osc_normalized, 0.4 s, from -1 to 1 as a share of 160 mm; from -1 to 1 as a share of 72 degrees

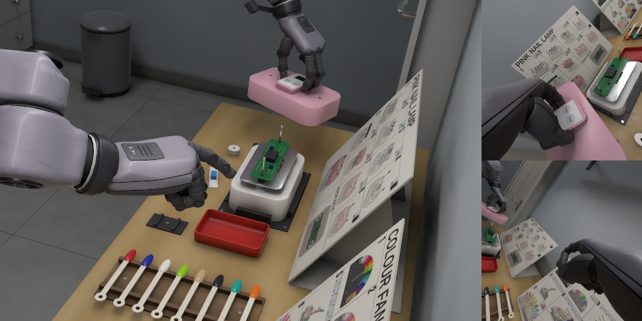R 329 -200 293, 35 33 -88, 64 60 48, 0, tips 32 78 95, 26 110 122, 5 41 64, -11 37 59, -27 36 54. L 320 469 176, -1 -1 -100, -91 42 0, 46, tips 15 -17 124, 23 -78 125, 5 -78 125, -12 -42 56, -28 -40 51. Base. Camera 535 -800 759, -20 82 -53, 95 30 10

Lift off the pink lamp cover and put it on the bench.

[0.000, 0.000, 0.000, 0.000, 0.000, 0.000, 1.00, 0.000, 0.000, 0.000, 0.000, 0.000, 0.000, 0.000, 0.000, 0.000, 0.000, 0.000, 0.000, 0.000, 0.000, 0.000, -0.014, 0.377, -0.360, -0.001, 0.002, 0.283, 0.36, 0.000, 0.000, 0.000, 0.000, 0.000, 0.000, 0.000, 0.000, 0.000, 0.000, 0.000, 0.000, 0.000, 0.000, 0.000, 0.000, 0.000, 0.000]
